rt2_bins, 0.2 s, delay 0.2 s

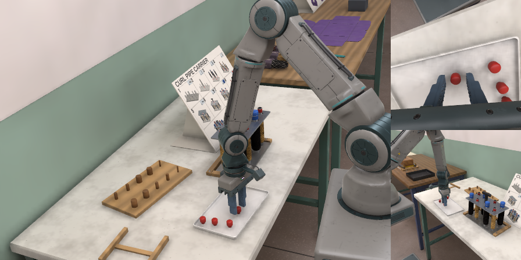R 430 -70 30, 0 0 -100, 34 94 0, 34. Base. Camera 62 1058 906, 35 -82 -46, -94 -34 -10

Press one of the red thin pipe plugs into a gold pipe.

0 128 128 127 128 128 128 176 128 128 128
